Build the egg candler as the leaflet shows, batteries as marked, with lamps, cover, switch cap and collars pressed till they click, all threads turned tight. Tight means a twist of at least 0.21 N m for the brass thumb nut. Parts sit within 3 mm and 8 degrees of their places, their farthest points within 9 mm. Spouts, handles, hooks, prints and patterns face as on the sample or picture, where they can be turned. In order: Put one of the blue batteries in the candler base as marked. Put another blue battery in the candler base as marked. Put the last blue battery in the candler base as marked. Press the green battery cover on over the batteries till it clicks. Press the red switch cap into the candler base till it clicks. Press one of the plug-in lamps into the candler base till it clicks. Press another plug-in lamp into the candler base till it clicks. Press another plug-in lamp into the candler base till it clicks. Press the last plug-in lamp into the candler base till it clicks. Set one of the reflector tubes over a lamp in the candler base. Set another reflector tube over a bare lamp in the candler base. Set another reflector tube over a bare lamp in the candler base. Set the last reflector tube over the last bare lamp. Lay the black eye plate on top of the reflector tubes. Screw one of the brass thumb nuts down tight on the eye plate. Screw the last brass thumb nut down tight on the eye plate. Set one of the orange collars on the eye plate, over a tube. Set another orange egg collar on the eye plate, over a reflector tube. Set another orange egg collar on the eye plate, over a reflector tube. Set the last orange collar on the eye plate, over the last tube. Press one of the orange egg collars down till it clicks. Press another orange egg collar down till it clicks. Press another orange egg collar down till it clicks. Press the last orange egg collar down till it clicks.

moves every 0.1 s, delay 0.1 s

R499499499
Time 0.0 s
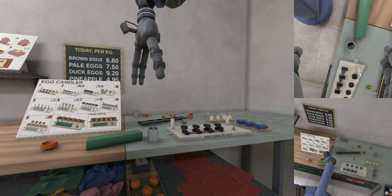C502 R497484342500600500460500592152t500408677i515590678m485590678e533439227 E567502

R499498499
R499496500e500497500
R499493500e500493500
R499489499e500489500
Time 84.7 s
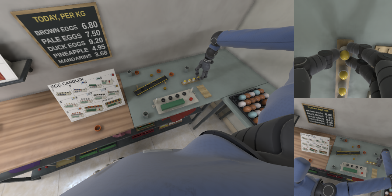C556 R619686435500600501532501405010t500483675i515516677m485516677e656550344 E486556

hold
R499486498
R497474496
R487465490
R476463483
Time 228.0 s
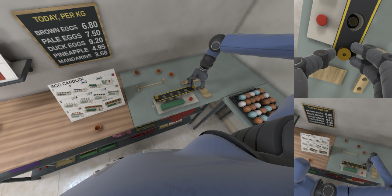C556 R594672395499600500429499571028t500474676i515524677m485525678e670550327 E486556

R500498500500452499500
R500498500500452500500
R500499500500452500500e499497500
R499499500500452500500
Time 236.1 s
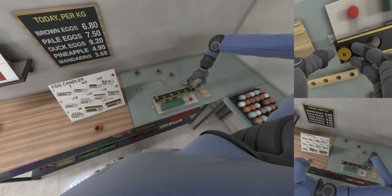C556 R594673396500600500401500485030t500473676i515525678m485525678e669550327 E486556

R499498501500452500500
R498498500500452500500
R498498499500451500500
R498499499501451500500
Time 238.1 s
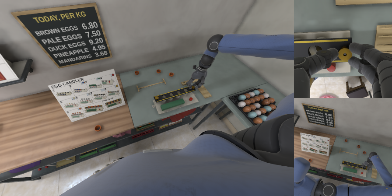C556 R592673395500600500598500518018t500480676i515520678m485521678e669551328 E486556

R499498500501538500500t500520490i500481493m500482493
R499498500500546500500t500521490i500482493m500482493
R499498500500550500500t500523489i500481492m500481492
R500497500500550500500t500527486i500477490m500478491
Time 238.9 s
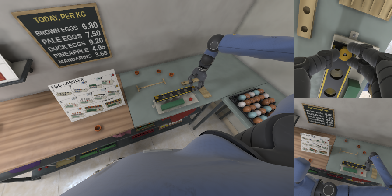C556 R593673396500600500538500407013t500482675i515517677m485518677e669555327 E486556

R500498499500551500500
R500497499501550500500
R500497498501551500500
R499497498500550500500e499480505
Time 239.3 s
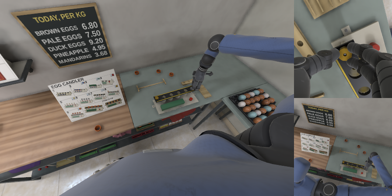C556 R594673396500600501465500406013t500482675i515517677m485518677e670556326 E486556

R499498498500550500500
R499497498500556500500
R499497498500557500500
R499497498500553500500
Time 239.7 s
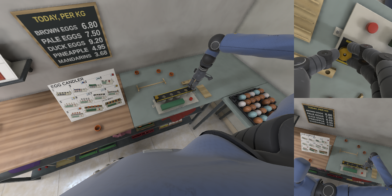C556 R594672396500600500412500452013t500482675i515517677m485518677e669551327 E486556

R499497498501549500500
R498497498501549500500
R498497498500548500500
R498497499500549500500
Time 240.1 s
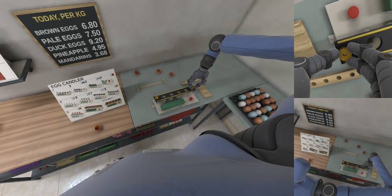C556 R594673395500600500402500521013t500482675i515517677m485518677e670553326 E486556

R498497499500548500500
R498497499500543500500
R498497500500537500500e498483506
R499497500501535500500
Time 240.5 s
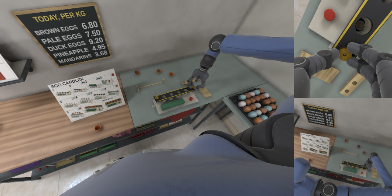C556 R594673395500600500431500572013t500482675i515517677m485518677e670553326 E486556

R499497500501538500500
R499497500500536500500
R500497500500535500500e500500501
R500497500500535499500
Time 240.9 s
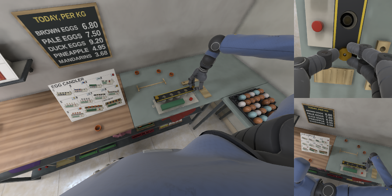C556 R593673395499600500475500597014t500481675i515516677m485519677e670551327 E486556

R500497500501534499500
R501498500501522500500i500481491m500476489
R503498499500509500500i500485493m500474488
Rt500526487i500492497m500472487
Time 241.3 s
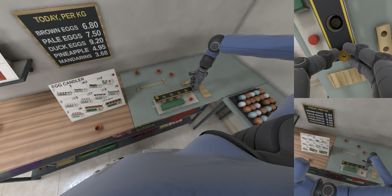C556 R593672395499600500507500600005t500486673i515507673m485521678e670551327 E486556

Rt500520491i500494498
Rt500514494i500491496m500480493
R503501499t500505498i500497499m500493498
R502501499501499499500t500499500i500501500m500501500
R502501499501495499500t500498500i500503500m500502500
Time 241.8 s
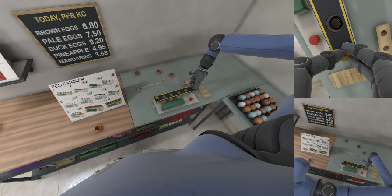C556 R593672395499600500507500600002t500489672i515506674m485521679e670551327 E486556

R503501498501489499500t500497500i500505500m500503500
R503501498500484499500t500495500i500506500m500504499
R503502498500482499500t500488504i500515503
R503502499500481499500t500483506i500519504m500502500e500498501
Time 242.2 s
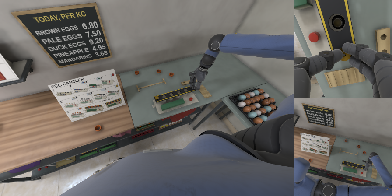C556 R593672395499600500490500600008t500487670i515510673m485525678e670551327 E486556

R503502498501481499500t500480507i500517504
R502503498501483499500t500478507i500507502
R501501498500488500500t500490503i500501501m500499500
R499498498500493500500t500502500
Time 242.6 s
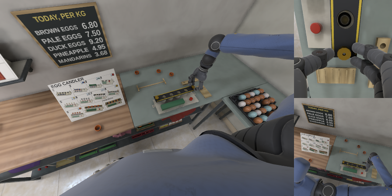C556 R593672395500600501467499594038t500467677i515527678m485526678e670550327 E486556

Rt500507499
hold
Rt500505500i500496500m500495500
Rt500511500i500495500m500494500
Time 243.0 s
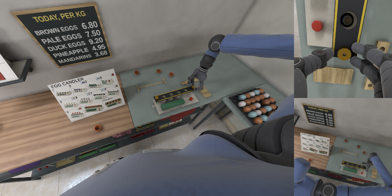C556 R593672395500600501463499593032t500472677i515526678m485526678e670550327 E486556

Rt500505500
Rt500506500i500495500m500494500
Rt500501500i500495500
Rt500502499i500499500m500499499
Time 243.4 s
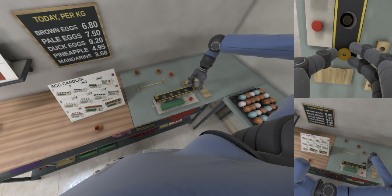C556 R593672395500600501463499593019t500479677i515520678m485520679e670550327 E486556

Rt500511496i500494498m500492497
Rt500521491i500488495m500485494
R499498499500502500500t500522490i500485494m500483493
R499498500500510500500t500519492i500487495
R500498500500519500500t500522490i500485494m500481492
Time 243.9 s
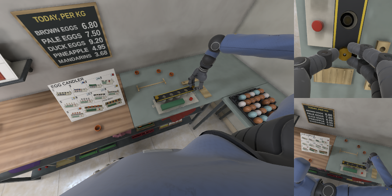C556 R593673394500600500465500594014t500481676i515517677m485518678e670550327 E486556

R500497499500524500500t500524489i500484494m500479492
R500497499500524500500t500527487i500482493m500477491
R501498500500516500500i500483493m500476490e501499499
R502498500500507499500t500526488i500485494
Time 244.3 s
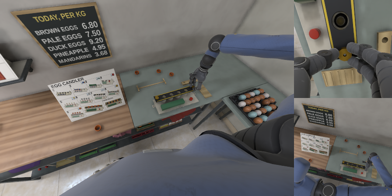C556 R593672394499600500492500600014t500481676i515515677m485520679e670551327 E486556

Rt500524489i500488495m500476490
R503498500501502500500t500523489i500489495m500477490
Rt500522490i500490496m500478491
Rt500521490i500491496
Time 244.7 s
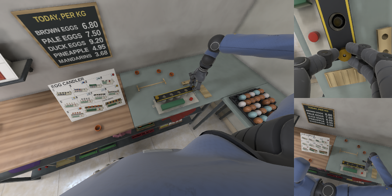C556 R593673394500600501497499600014t500481676i515514677m485520678e670550327 E486556

Rt500516493i500493497m500483494
R502498500t500506498i500498499m500494498
R501498500t500499500i500501500m500501500
R501498499t500498500i500502500m500502500
R501498499t500497500i500504500m500503500
R501497499t500497500i500505500m500504500
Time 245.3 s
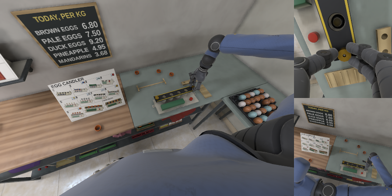C556 R593673394499600501498499600018t500479676i515516677m485523679e670550327 E486556

R501494500500500499500t500493500i500512501m500507500
R498487502500497500500i500512500m500504499
R492480506500493500500i500509500
R481479517500481500500i500503500
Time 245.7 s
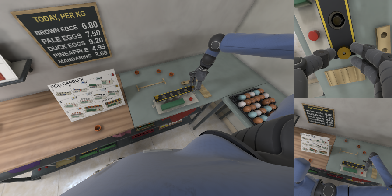C556 R593669395500600501495499600033t500472676i515527678m485528678e669549327 E486556

R471484527500469499500t500495500i500503501m500504500e476490533
R464491536500462499500t500490500i500508500m500509500
R461498538500459500500i500508500m500509500
R461503538500457500500i500506500
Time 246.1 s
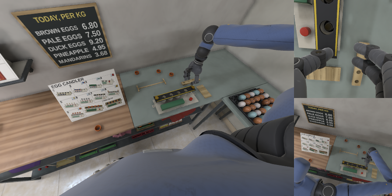C556 R580665408500600500452500587045t500465677i515533678m485533678e657546343 E486556

R463504537500458500500e460495540
R462505537500458500500
R461506538501458500500
R461507537501458500500
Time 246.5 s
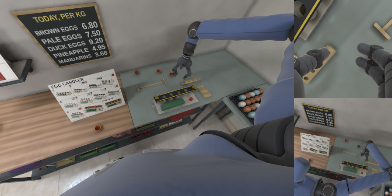C556 R564667424500600499409500542053t500462676i515537678m485537678e639545360 E486556

R462507538501458500500e455498532
R462507538501458500500e452496531
R462507538501457500500e448497530
R461507538501457500500e447499528
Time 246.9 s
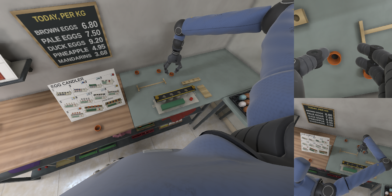C557 R549671441500600500402500482053t500462676i515537678m485537678e619542373 E486556

R462509537501458500500e444502526
R464512536501460500500e445504523
R467516533501463501500e446508520
R476515524501473500500
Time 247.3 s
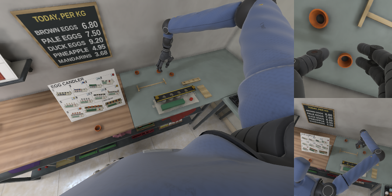C557 R533676457500600500429500430053t500462676i515537678m485537678e596543383 E486556

R486514513501484500500
R494510503501493500500
R499502500
hold
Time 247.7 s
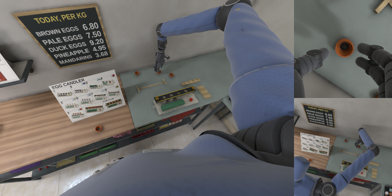C557 R528684462500600500446500416053t500462676i515537678m485537678e589547385 E486556

hold
hold
hold
R499506498
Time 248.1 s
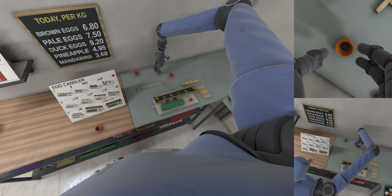C557 R528684462500600500445500416053t500462676i515537678m485537678e589547385 E486556

R499513497
R499515497
R500511499t500504500i500496500m500496500
R500508499t500510500i500495500m500490500
